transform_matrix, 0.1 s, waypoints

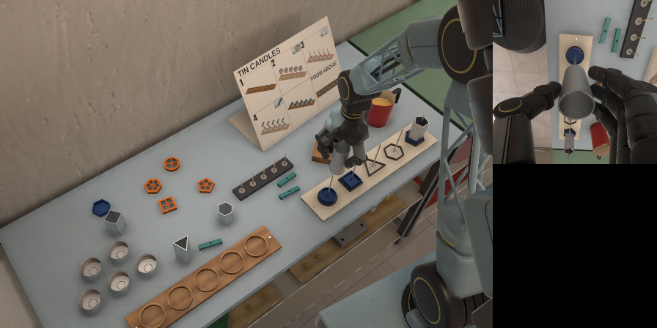R 546 -87 232, 0 0 -100, 98 19 0, 42, tips 0 -32 176, 30 28 178, 0 33 178, -30 28 178. Base. Camera -69 531 1349, 52 -27 -81, -46 -89 0
matrix: -0.185 0.983 0.000 0.546 0.983 0.185 0.002 -0.087 0.002 0.001 -1.000 0.232; gripper: 0.042; thumb: 0.000 -0.032 0.176; index: 0.030 0.028 0.178; middle: 0.000 0.033 0.178; ring: -0.030 0.028 0.178
base: 0.000 0.000 0.000

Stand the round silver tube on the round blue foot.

matrix: -0.185 0.983 -0.005 0.543 0.983 0.185 0.000 -0.076 0.001 -0.005 -1.000 0.214; gripper: 0.027; thumb: 0.000 -0.029 0.175; index: 0.030 0.029 0.178; middle: 0.000 0.027 0.177
